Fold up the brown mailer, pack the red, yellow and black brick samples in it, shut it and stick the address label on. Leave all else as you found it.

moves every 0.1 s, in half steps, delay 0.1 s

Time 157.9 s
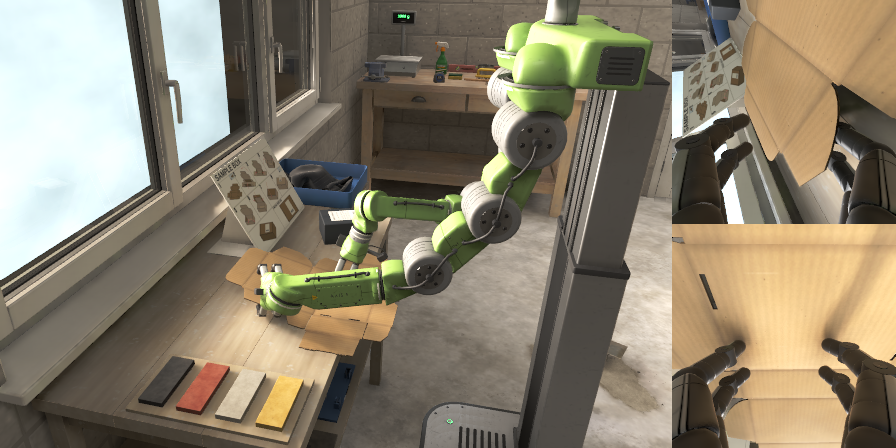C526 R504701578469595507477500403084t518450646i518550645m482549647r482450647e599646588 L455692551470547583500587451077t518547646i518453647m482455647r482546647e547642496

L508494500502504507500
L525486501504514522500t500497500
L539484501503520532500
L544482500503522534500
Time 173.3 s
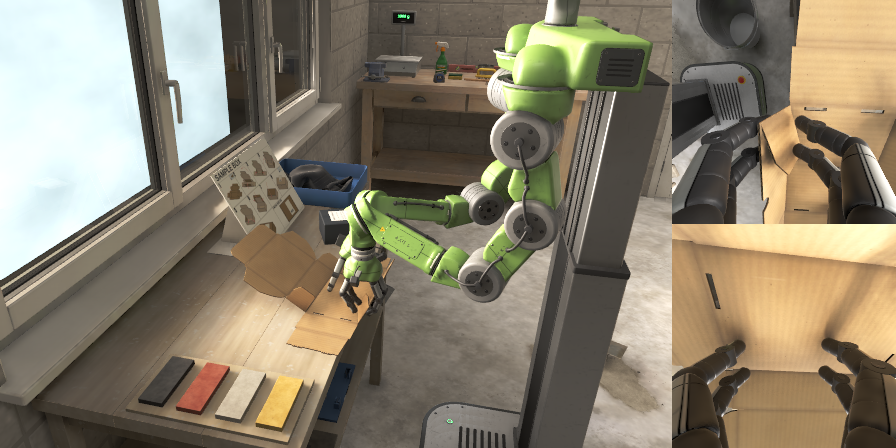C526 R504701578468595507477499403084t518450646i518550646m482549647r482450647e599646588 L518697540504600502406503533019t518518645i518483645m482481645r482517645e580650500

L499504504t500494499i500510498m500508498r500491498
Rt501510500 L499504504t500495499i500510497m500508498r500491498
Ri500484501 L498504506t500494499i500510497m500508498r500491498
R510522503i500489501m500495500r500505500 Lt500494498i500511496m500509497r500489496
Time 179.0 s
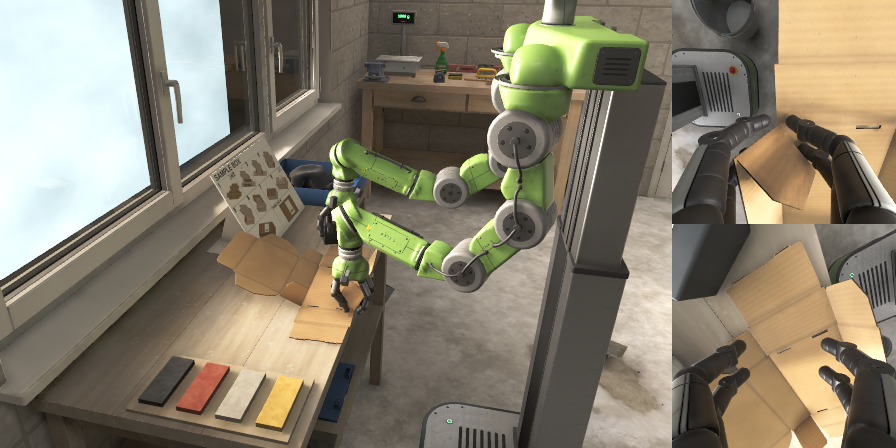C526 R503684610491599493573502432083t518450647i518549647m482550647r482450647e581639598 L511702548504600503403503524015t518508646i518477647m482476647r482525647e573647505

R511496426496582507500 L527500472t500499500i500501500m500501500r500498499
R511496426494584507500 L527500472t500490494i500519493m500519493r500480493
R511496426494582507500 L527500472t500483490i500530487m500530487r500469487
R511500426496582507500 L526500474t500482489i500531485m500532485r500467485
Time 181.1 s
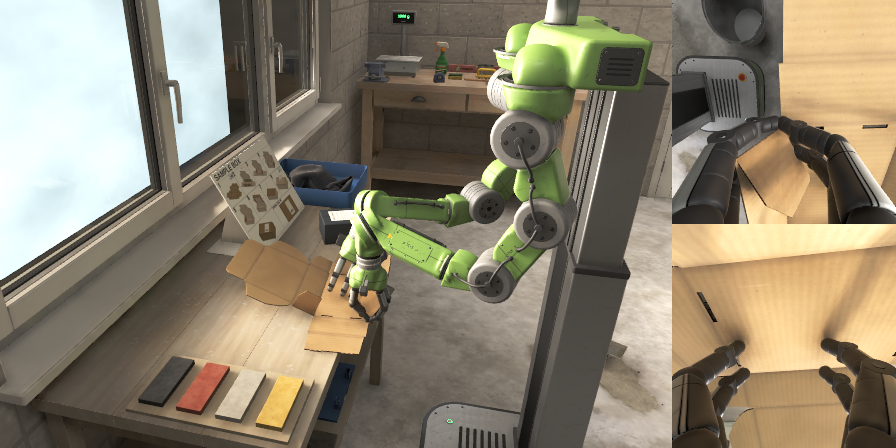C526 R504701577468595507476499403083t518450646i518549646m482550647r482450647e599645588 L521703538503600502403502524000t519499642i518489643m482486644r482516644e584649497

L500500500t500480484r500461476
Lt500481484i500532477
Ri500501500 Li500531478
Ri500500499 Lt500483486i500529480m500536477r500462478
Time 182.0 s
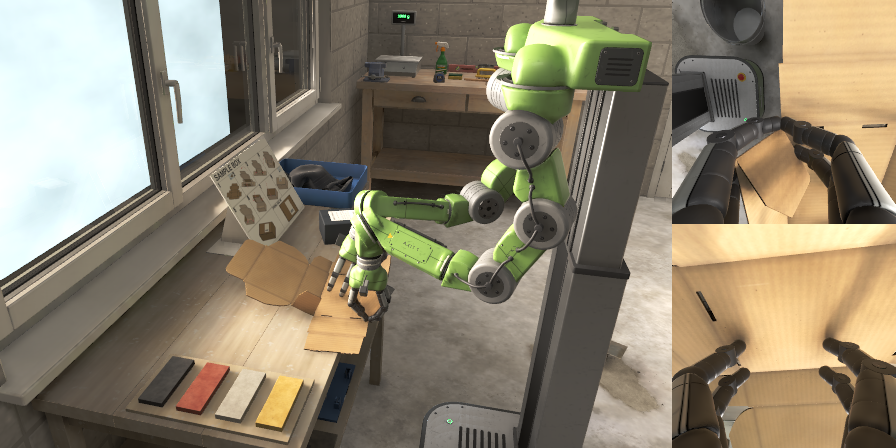C526 R504701577468594508476500403085t519450647i518551646m482550647r482450647e599645588 L521702538503600502403502524000t519502640i518490641m482486644r482517644e584649497

Rt500499500i500498501 L498494499501500496500
Lt500494497i500509496m500514494r500481493
Ri500497502 Lt500477487i500532482m500533483r500462480
Ri500497502 Lt500471481i500541472m500542473r500453469
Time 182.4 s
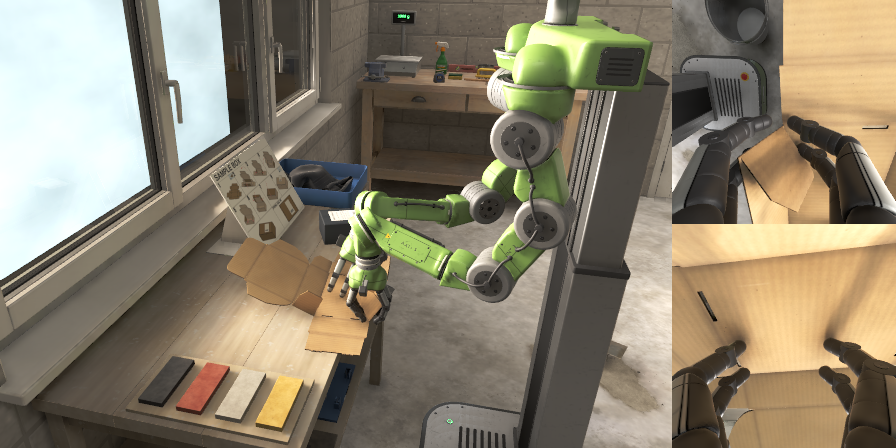C526 R504701577468594508476500403085t518451646i518552646m482550647r482450647e599645588 L521702538505600502403504524016t519511644i518479646m482481645r482523647e584648498

Ri500496502 Lt500480487i500528481m500539475r500455471
Lt500487492i500520489m500531483r500463479
Lt500494496i500512494m500513493r500483491
Rt501500501i500495502 Lt500500499i500503499m500505498r500492496
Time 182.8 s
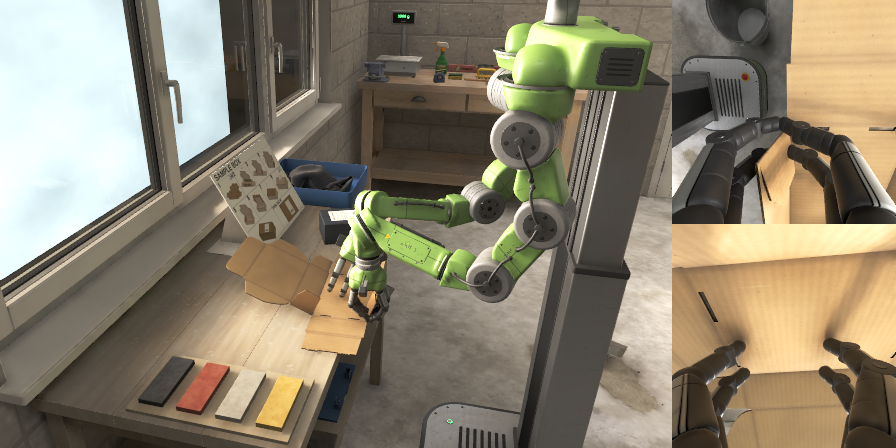C526 R504701577468594507476499403086t518450646i518552646m482550647r482450647e599645588 L521703538505600502403505524000t519500639i518490641m482493641r482510643e583648498

Lt500507503i500493503m500496502r500501500
Lt500511505i500486506m500490504r500508502
Rt501500501i500495502 Lt500509504i500487505
Lt500495498i500507497m500508496r500491496
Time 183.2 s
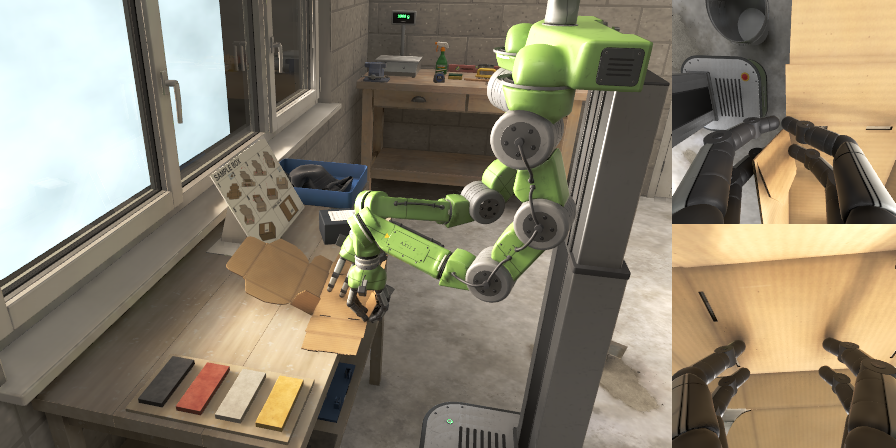C526 R504701577468594507476499403086t518450646i518551646m482550647r482450647e599645588 L521702538505600502403504524006t519507642i518484644m482487644r482514644e583648498

Ri500494502 Lt500478488i500531483m500528484r500471484
Lt500470481i500542472m500539474r500460474
Lt500480487i500529481m500532479r500468479
Ri500494501 Lt500488492i500520489m500522488r500475486
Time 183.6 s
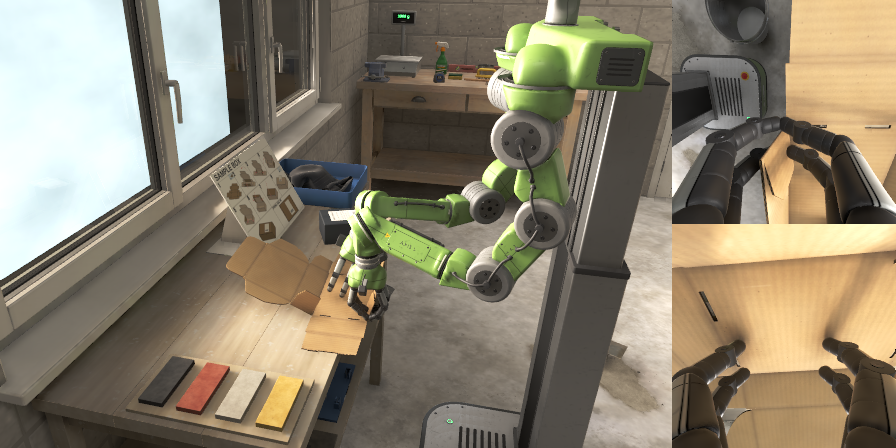C526 R504701577468594507476499403085t518450647i518551647m482550647r482450647e599645588 L521702538505600503403504523000t519500640i518491641m482492641r482511642e583648498

Lt500494496i500511495m500512494r500483492
Lt500501500i500502500m500504499r500492497
Ri500493501 Lt500507502i500493503m500495502r500501500
Lt500510504i500487505m500489503r500507502
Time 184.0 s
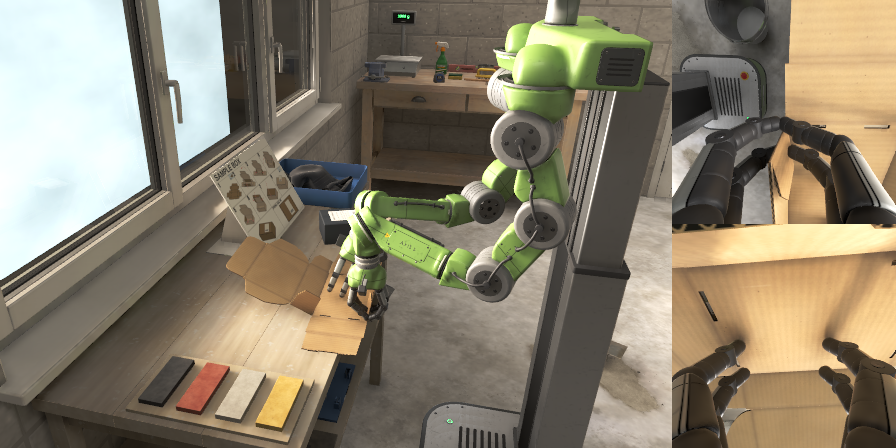C526 R504701577468594507476499403085t519450647i518551647m482550647r482450647e599645588 L521701538505600503403504523000t519501640i518490641m482492642r482511643e583648498

Lt500506503i500492503m500495502r500503501
R507528506502500499500 Lt500489495i500516493m500516493r500484493
Rt500501501 Lt500474484i500536477m500534479r500466479
Ri500493501 Lt500474483i500537475m500535476r500464476
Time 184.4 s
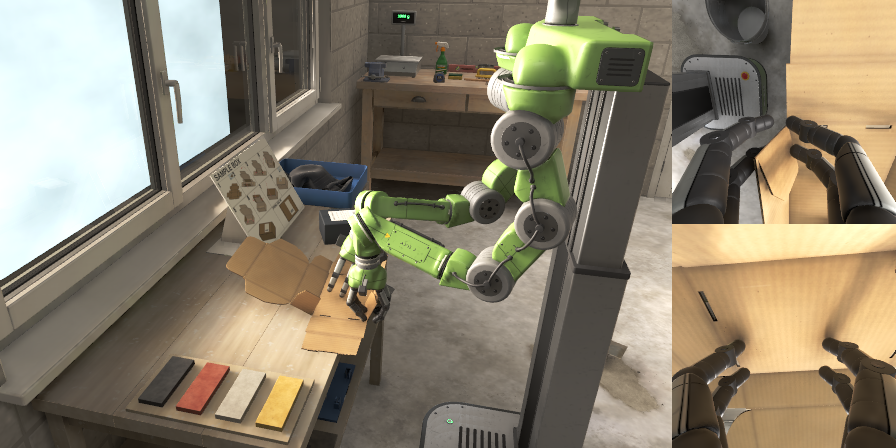C526 R504701577468594507476499403085t519449647i518551647m482550647r482450647e599645588 L521702538505600503403505524006t519506642i518484644m482488643r482513643e583648498

Lt500484490i500524485m500526483r500471482
Lt500491494i500516492m500517491r500478489
Ri500492501 Lt500497498i500507497m500508496r500487494
Rt501502501 Lt500503502i500497502m500499501r500496499
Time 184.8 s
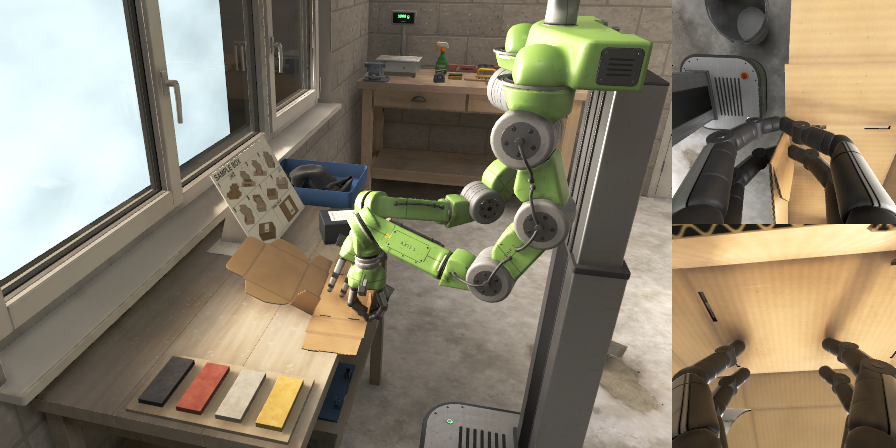C526 R504701577468594507476499403085t518449647i518551646m482550647r482450647e599645588 L521702538505600503403504523000t519500640i518491641m482494641r482511643e583648498

Lt500508503i500490504m500493503r500503501
L501498502t500511504i500489504m500492503r500505502
L499494502t500518504i500487504m500489503r500510503
Rt501502500 L499492502t500521503i500487502m500486502r500513503
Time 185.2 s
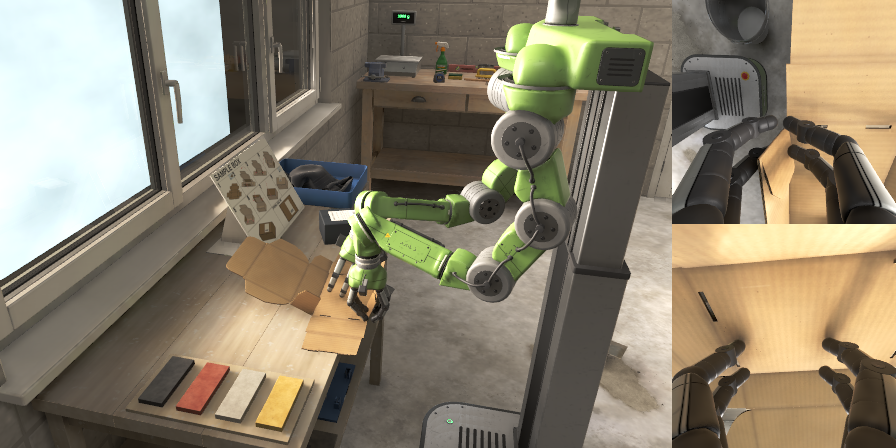C526 R504701577468594507476499403085t518449647i518551646m482550647r482450647e599645588 L521701538505600503403504524009t519508643i518483645m482487644r482513644e583648498

R506530508 L499490502t500517502r500511502
Rt501503500 L504474499502498499500t500509501i500495501m500493501r500509501
L512454495505494497500t500502500i500499500r500506500
R507530506i500491502 L515440492507490498500r500503500
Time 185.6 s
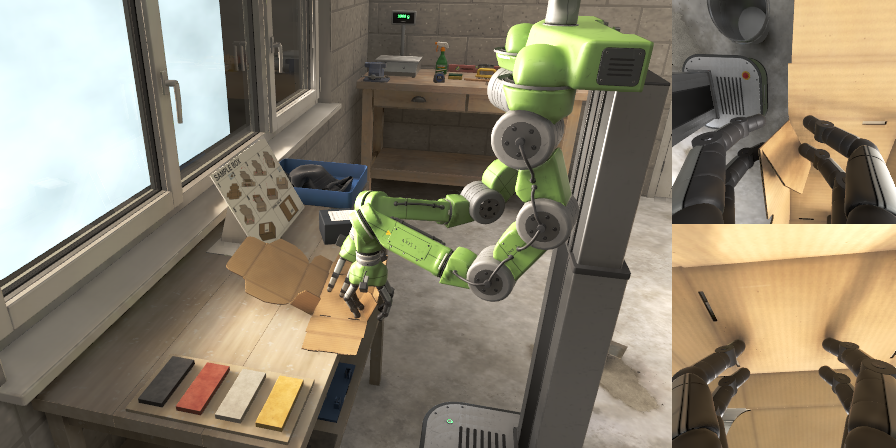C526 R504701577468594507476499403086t518449647i518551646m482550647r482450647e599645588 L522699538505600503403504524041t519528646i518471647m482475646r482526647e584647498

L515434492507490498500t500501500i500501500m500501500r500499500
L490444505502494501500t500501500i500502499m500503499r500497499
L457460527495496503500t500490497i500517495m500517495r500482495
Ri500490502 L425474545489498503500t500477492i500533486m500532486r500467487
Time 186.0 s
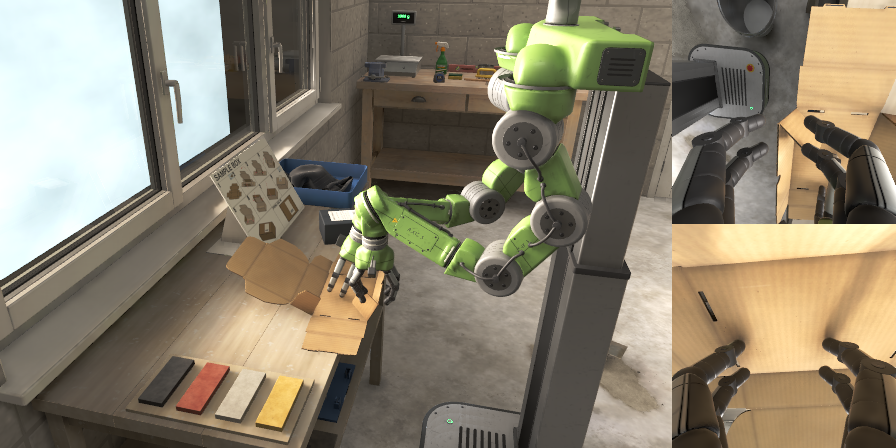C526 R504701577468594507476499403085t519449646i518551646m482550647r482450647e599645588 L525686536505600508402504518042t519529646i518471647m482474647r482529647e585643497

L410480551486500504500t500502501i500498501m500497501r500502501
L435488540490500505500t500506504i500489505r500511505
Rt500504501i500490501 L472494517m500481507
Li500493502r500507502
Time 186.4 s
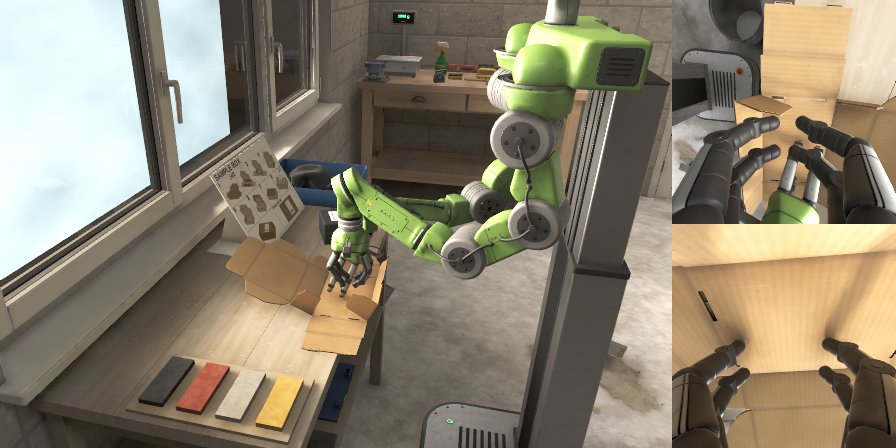C526 R504701577468594507477499403085t519450646i518551647m482550647r482450647e599645588 L509680545502600500401502516025t519523645i518482645m482484644r482518645e570639506

hold
hold
Ri500490501
hold
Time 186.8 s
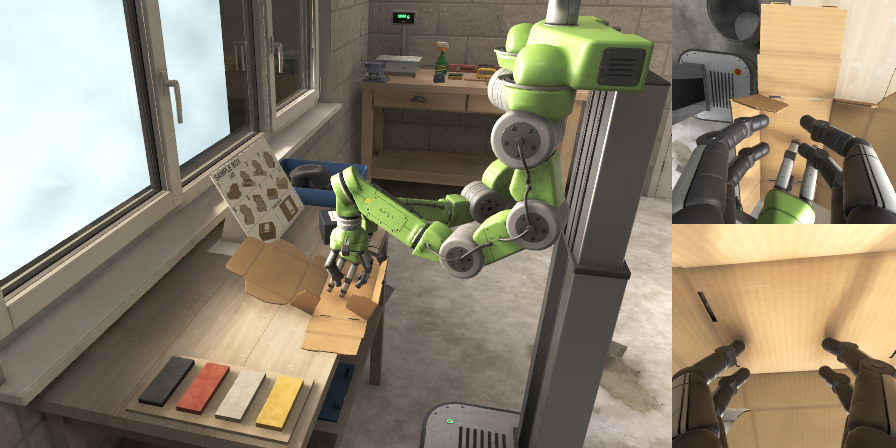C526 R504701577468594507476499403085t518449647i518550646m482550647r482450647e599645588 L508680545501600500401501516034t519525647i518475647m482475647r482525647e570639506

L496504501
hold
Rt501505501
hold
Ri500489502
R508518517t500507500i500491501m500496500r500505500 L496504507
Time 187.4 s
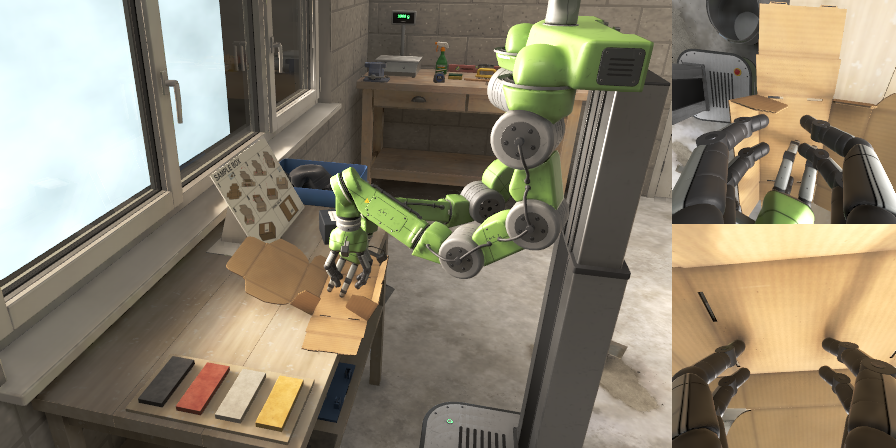C526 R504701577468594507476499403085t518449647i518551646m482550647r482450647e599645588 L508680545501600500401501516034t519525647i518475647m482475647r482525647e570639506

R513484541t500511500i500488500m500490500r500510500 L488510521500502500500
R515458563502492499500t500510500i500488500m500488500r500512500 L483524530500504500500
R507448571503474497500t500507500i500490500m500488500r500512500 L488542528500504500500
R505464570506452493500t500506500i500489500m500488500r500512500 L496560520
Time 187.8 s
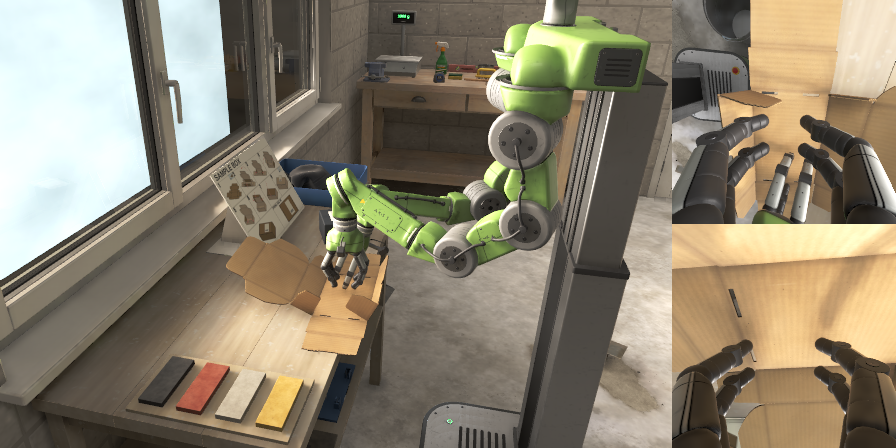C526 R505697584469595507478500402066t518459647i518541647m482542647r482458647e601645589 L505683549502600500402502518034t519525647i518475647m482475647r482525647e567640509

R502478567507436490500t500509500i500488500m500489500r500510500 L500576515
R496488563508428488500t500505500i500495500m500495500r500505500 L502578509
R493494562508424488500t500505500i500495500m500496500r500504500 L501560504
R493496562510424488500t500510497i500485496m500485496r500515496 L500540500
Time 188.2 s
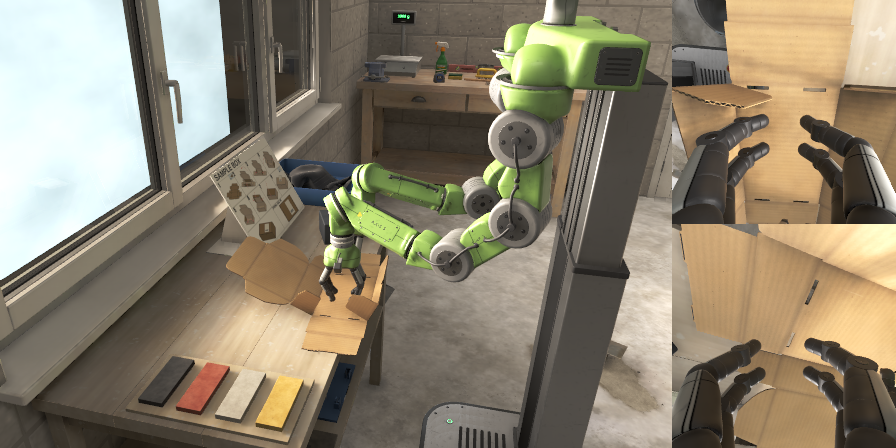C526 R506692597473596500514503401048t518467647i518531647m482530647r482469647e597643592 L505696552502600500402502518034t519525647i518475647m482475647r482525647e567644510

R495494561510424488500t500502500i500498500m500498500r500501500 L502528501
R497492562508424488500t500501500r500498500 L502520499
R495494561508424486500 L507520498t500502500
R489498559508426486500
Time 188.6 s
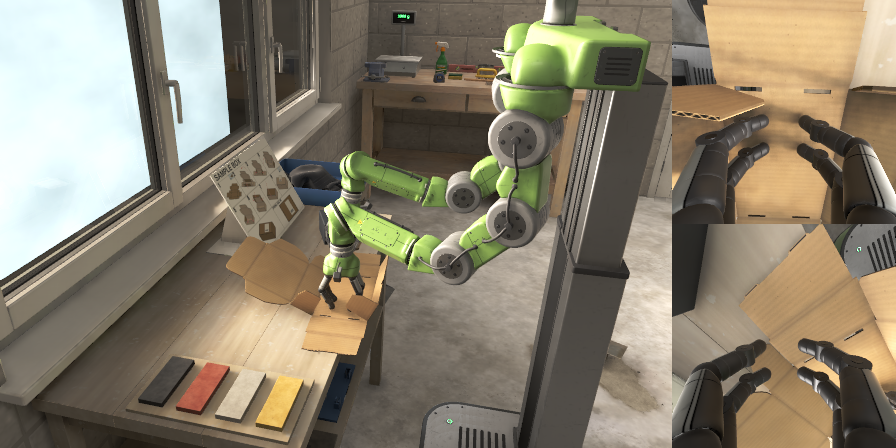C526 R504691611485599492570505429037t518472646i518525646m482525646r482475646e587641597 L504703553501600500402501518032t519523646i518475646m482475646r482524646e567645510

R479506552507434490500
R463520543507448491500 L505520497t500502501
R439542524505474495500 Lr500502501
R435546510502492501500 Lt500503501
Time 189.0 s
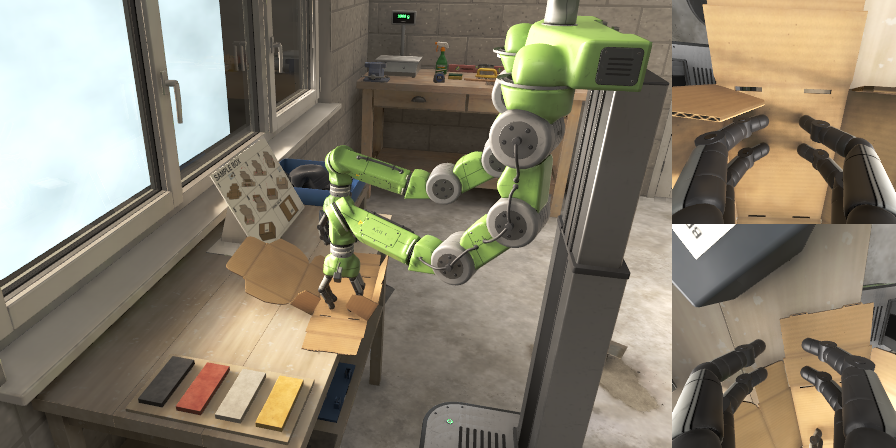C526 R500693623498600493595500470040t518472646i518528647m482527647r482472646e574637603 L504703553501600500402501518033t519524646i518475646m482475646r482524646e567645509

R460528503
Li500500501r500503502
Lt499504501m500500501
hold
